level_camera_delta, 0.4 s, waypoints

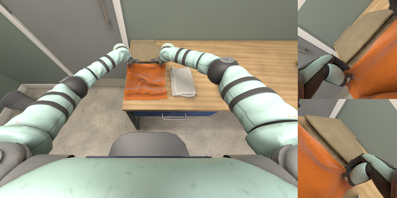R 85 538 557, 0 100 -1, 0 1 100, 0, tips 14 36 102, 18 50 104, 4 48 104. L -132 537 552, 0 100 -2, -1 -2 -100, 0, tips 14 -36 103, 18 -48 105, 4 -47 104. Base. Head 0 57. Camera 1379, 0 89 45, 100 0 0

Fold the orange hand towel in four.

R504441479504500500499t505531480i498476488m500491495 L501441482505500500500t505468479i499525486m500511495 E499500
